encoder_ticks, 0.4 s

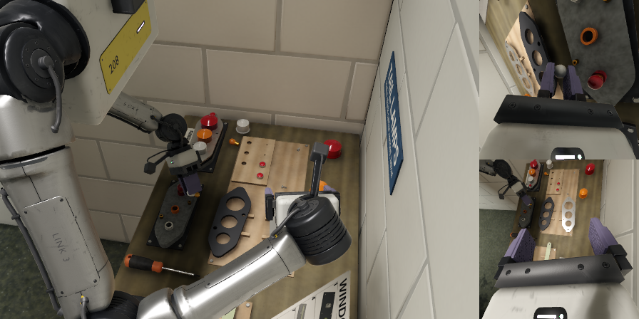R joints 20 30 -27 110 -91 86 -61, 407 -102 379, -21 80 -56, 97 25 -1, 94. L joints -46 -7 7 103 -128 47 5, 115 149 70, 42 -50 -75, -60 47 -65, 19. Torso joints 691. Camera 423 -656 1010, -15 70 -70, 98 20 -1
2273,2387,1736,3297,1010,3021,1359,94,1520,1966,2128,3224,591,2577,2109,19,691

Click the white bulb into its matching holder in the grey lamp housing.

2272,2387,1736,3296,1010,3021,1358,94,1506,1942,2119,3223,601,2586,2282,0,692
